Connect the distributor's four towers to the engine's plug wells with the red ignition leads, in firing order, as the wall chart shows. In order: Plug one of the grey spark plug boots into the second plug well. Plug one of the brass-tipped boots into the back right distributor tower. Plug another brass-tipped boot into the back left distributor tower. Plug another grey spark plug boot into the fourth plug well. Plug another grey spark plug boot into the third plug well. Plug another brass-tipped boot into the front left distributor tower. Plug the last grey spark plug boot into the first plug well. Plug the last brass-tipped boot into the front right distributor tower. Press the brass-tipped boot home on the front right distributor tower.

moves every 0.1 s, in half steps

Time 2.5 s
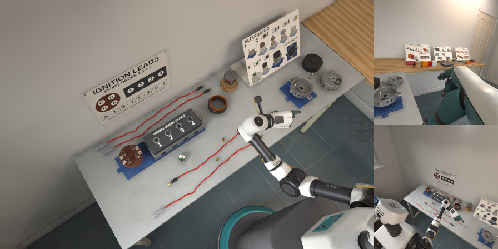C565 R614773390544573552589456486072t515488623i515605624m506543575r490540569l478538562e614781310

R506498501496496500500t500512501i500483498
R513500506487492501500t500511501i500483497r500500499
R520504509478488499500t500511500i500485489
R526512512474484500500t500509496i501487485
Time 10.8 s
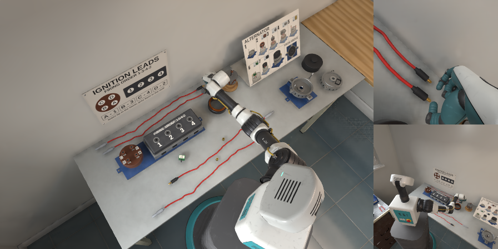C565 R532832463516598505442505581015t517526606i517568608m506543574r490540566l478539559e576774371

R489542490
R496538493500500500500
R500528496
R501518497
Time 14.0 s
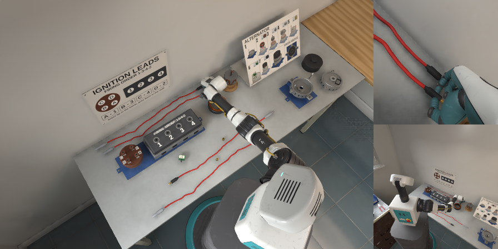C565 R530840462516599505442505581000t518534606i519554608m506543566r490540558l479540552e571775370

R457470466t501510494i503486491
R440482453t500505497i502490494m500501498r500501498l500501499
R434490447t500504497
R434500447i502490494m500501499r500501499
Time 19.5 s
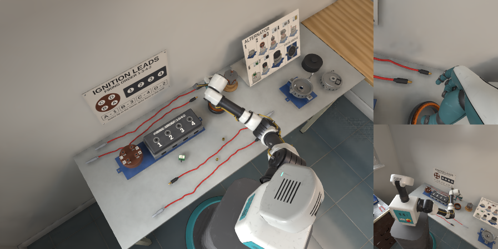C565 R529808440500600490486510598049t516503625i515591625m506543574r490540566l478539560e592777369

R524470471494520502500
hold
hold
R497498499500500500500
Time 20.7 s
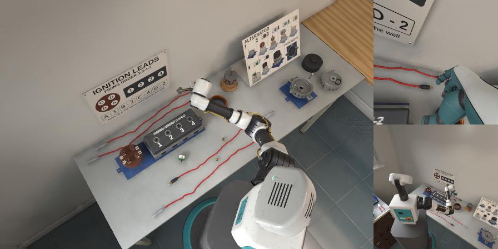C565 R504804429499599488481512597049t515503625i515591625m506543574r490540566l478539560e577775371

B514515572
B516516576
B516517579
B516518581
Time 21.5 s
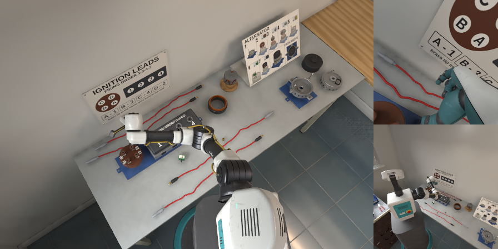C565 R424804378505599489441512580049t515503625i515591625m506543574r490540566l478539560e514775357

B512513558
B510510548
B508507538
B505505526
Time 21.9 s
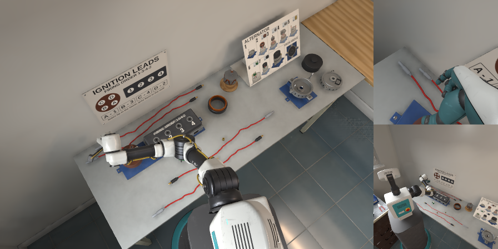C565 R403804353507599490430512570049t515503625i515591625m506543574r490540566l478539560e496775347

B503503513
hold
hold
hold
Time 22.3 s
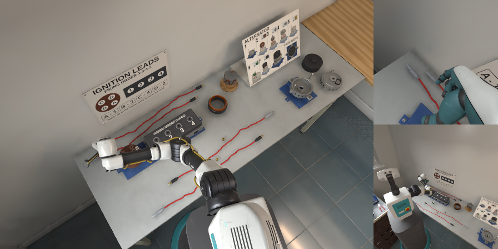C565 R400804350507599490428512568049t515503625i515591625m506543574r490540566l478539560e493775345

hold
hold
R484510515498508501500
R466524536497516502500
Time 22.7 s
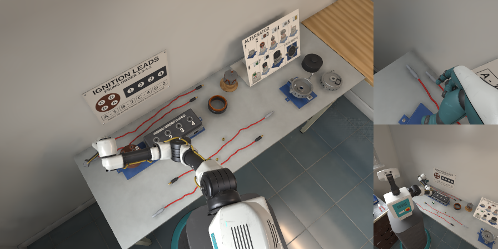C565 R400805351506599489429512569049t515503625i515591625m506543574r490540566l478539560e493775344

R454540550495520503500
R453548553495520503500
R460556549497518502500
R466556540499514503500
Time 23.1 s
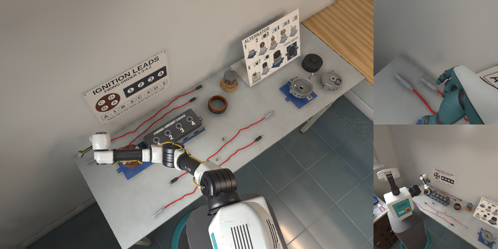C565 R391814361504599485439514578049t515503625i515591625m506543574r490540566l478539560e484775338

R478552528
R486542519501502502500
R495524510
hold
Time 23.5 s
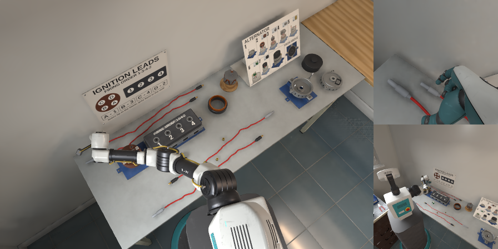C565 R387823365503599484441514579049t515503625i515591625m506543574r490540566l478539560e479775333

R503498501
hold
R502496499
hold
hold
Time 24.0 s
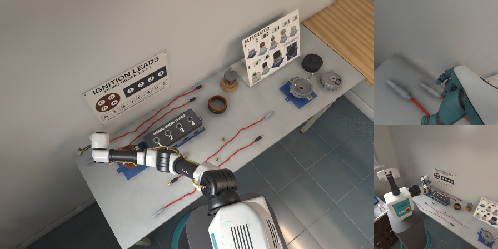C565 R387824365502599485441514579049t515503625i515591625m506543574r490540566l478539560e479775333

R506510506
R510524515500502500500
R512536519
R509538514
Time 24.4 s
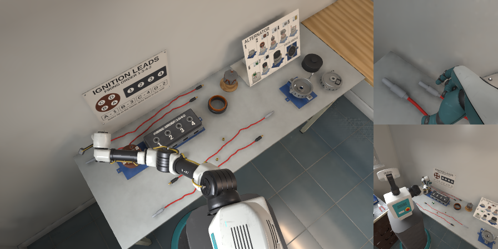C565 R388828368502599485442514580049t515503625i515591625m506543574r490540566l478539560e480775333

R507534507
R504526502500500500500
R505516497
R506510491
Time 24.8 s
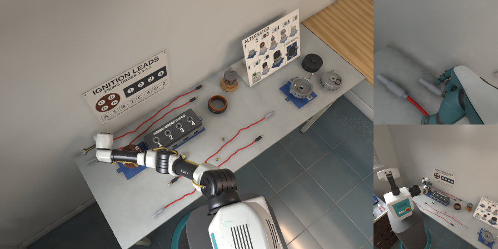C565 R388834369503599484441514580049t515503625i515591625m506543574r490540566l478539560e479776331

R513504487
R516498480
R519494478
R518496479
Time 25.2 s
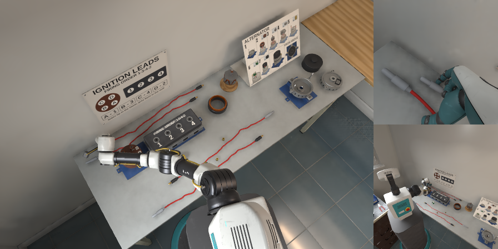C565 R390835366503599485442514580049t515503625i515591625m506543574r490540566l478539560e482778332

R512496485
R506496491
hold
hold
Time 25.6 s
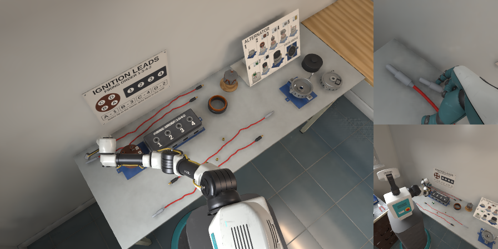C565 R392835364503599485442514580049t515503625i515591625m506543574r490540566l478539560e484779332

hold
hold
hold
R499494498
hold
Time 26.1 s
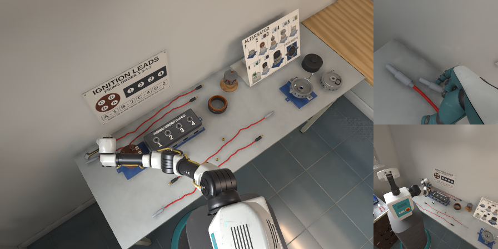C565 R392835364503599484442514580049t515503625i515591625m506543574r490540566l478539560e484779332

hold
hold
R504490500503500501500t500501499i499497496
R506482501504500502500t501506494i501488482
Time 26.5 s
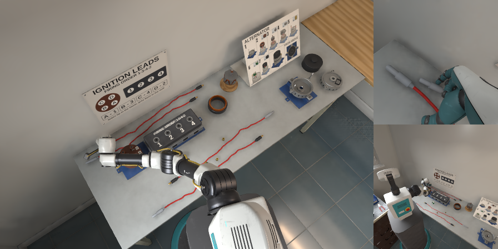C565 R391835364503599485442514580048t515503625i515590625m506543574r490540566l478539560e484779332

R504472502508502505500t501510486i501488483
R500466504509504506500t501510484i501490488
R500468512509504506500t501509487i501492497
R501474521509504506500t501510494i501496500
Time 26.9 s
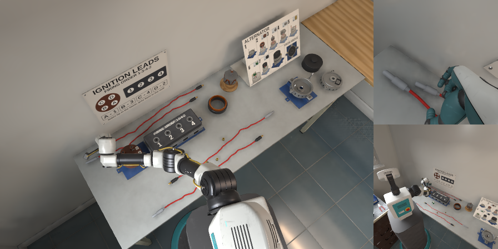C565 R391830366499599490443508582028t516516609i516575608m506543574r490540566l478539560e486780334

R504482526508504505500t500504499i500499499
R504486526508502505500t500504499i501493498m500500499r500500499l501500499
R505488523506502506500t500500499i500497500m500500501r499500500l501500500
R505490518505502504500t500502499
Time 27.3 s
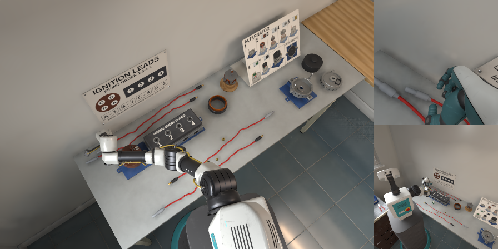C565 R391828371495600495444502583019t517522606i517568607m506543573r490540566l479539559e488779336

Rt500500499i500499500m500500501
R501496502t500502500i500501500
Rr501500500
hold
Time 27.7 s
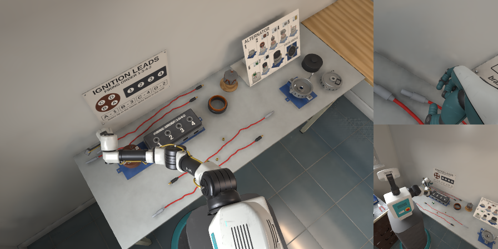C565 R392827373495600496445501583018t517524606i517569607m506543575r490540566l479539560e488779337

hold
R493512493500496500500
R484528486499490498500
R477542482500488496500
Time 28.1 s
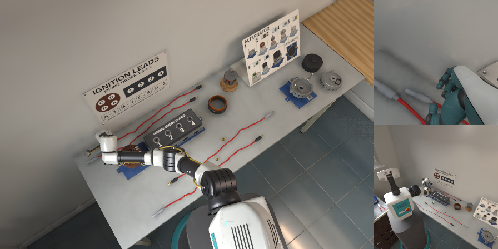C565 R389831371496600495441501581017t517524606i517570608m506543575r491540566l479539560e486779334

R478544483500488496500
R484542486498492497500
R495538492
R500528496
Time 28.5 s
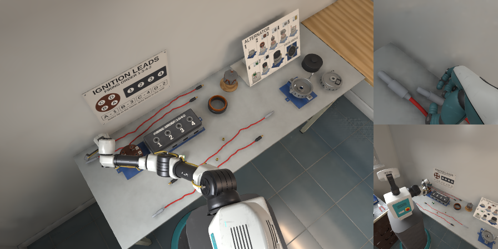C565 R386840369499600494438504578017t517524606i517570608m506543575r491540566l479539560e480778328

R503520498
R502506499
hold
R503502498
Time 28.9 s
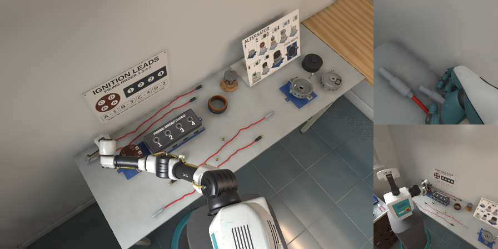C565 R386841369498600494438504578018t516524606i517570608m506543574r491540566l479539560e478778327

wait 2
Rt501505500i500495500
hold
Ri501495500
Rt500499500i500495500
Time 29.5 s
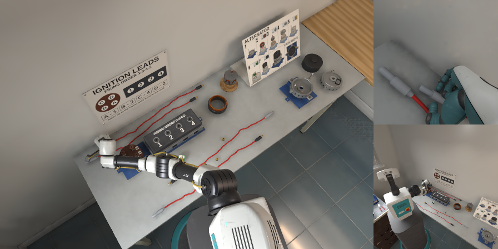C565 R386841369498600494438504578014t517525606i518565608m506543574r491540566l479539560e478778327

R503502498503500501500i500495500
Ri500495500
R503502498i500495500
R503502498500500500500i500495500
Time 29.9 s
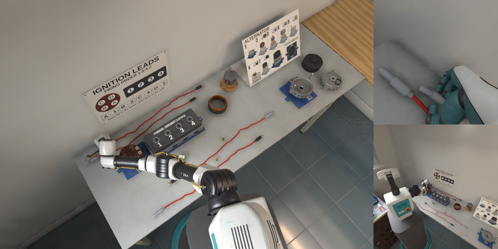C565 R386841369498600495438503578012t517524606i518559608m506543574r491540566l479539560e479778327

Ri500495500
Ri501495500
Ri501495500
Ri501495499
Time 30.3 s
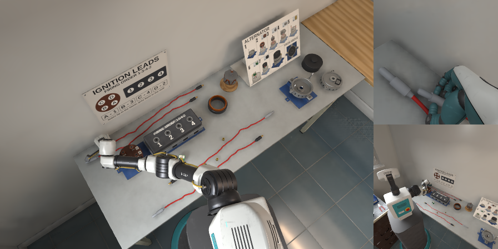C565 R386841369498600494438503578009t516524606i519553608m506543574r491540566l479539560e478778327

Rt501501500i500499499
Rt501508498i501494496m500500498r499500498l500500499
Rt502515495i503488491m500500497r500500497l500500497
Rt502519492i504484488m500500497
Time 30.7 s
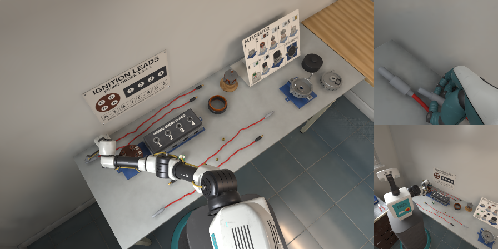C565 R386841369498600494437503578004t518529606i519553607m507543572r490540564l479539558e478778327

Rt502518492i504482488m500500497r500500497l501500497
Rt501516492i504481488m500500497r500500497l501501497
Rt501515492i504481487m500500497
Rt502516491i505480486m500500497r500500497l500500498
